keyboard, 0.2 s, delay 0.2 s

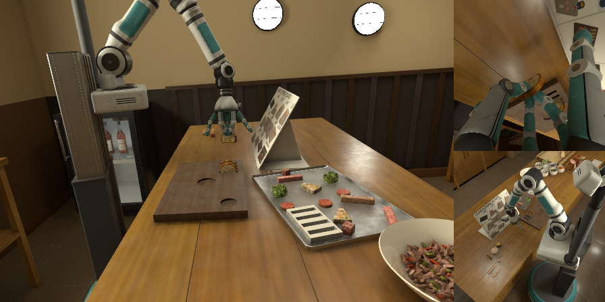R -15 290 1171, 0 97 -26, 1 -26 -97, 8, tips 0 -13 147, 100 -33 140, 7 10 146, -6 9 147, -90 -29 145. Base. Camera 402, -2 30 95, 100 7 0

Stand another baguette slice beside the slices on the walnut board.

> f2 s42 x8 ring -1 -1 0 little 1 0 1
